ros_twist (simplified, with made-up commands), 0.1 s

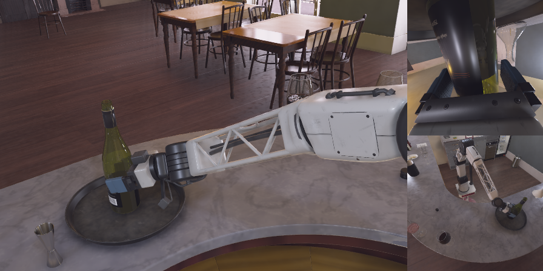R 943 292 1160, 65 71 -28, -73 68 0, 94. Camera 76 517 1709, 78 -43 -46, -51 -86 -6

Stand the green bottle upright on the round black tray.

twist: {linear: {x: -0.015, y: -0.014, z: 0.019}, angular: {x: 0.00, y: 0.00, z: 0.00}}
gripper: {position: 0.094}
